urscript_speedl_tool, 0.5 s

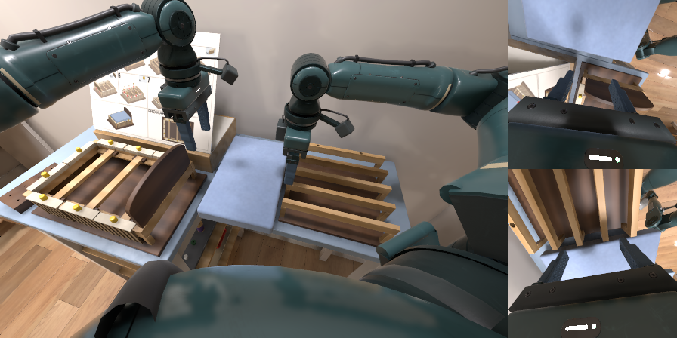R 93 350 343, 0 100 0, -24 0 -97, 94. L -125 278 364, 1 100 -1, -24 -1 -97, 66. Base. Head -24 47. Camera 466, 0 73 68, 100 0 0

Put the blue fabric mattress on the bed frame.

speedl(in_tool([0.002, 0.000, 0.027, 0.00, 0.00, 0.00]), a=5) # right
rq_move(37) # right
speedl(in_tool([0.012, -0.026, 0.172, 0.00, 0.00, 0.00]), a=5) # left
rq_move(103) # left
set_base([0.000, 0.000, 0.000])
set_head([0.00, 0.00])
